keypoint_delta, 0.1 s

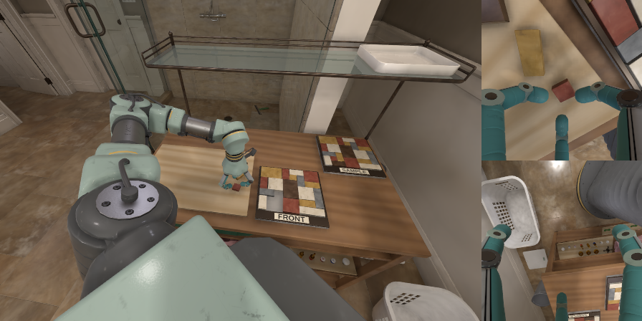R 431 387 -42, 0 100 0, -68 0 73, 142, tips 0 -82 147, 71 41 147, -71 41 147. L -21 578 436, 0 100 0, 94 0 -34, 39, tips 0 28 133, 24 -14 132, -24 -14 132. Base. Head 47 46. Camera 622, 0 72 70, 100 0 0

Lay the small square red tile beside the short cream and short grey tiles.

R500500500500500500500500500 L500511500505500498497500501t500500500i500500500m500500500 B500500500
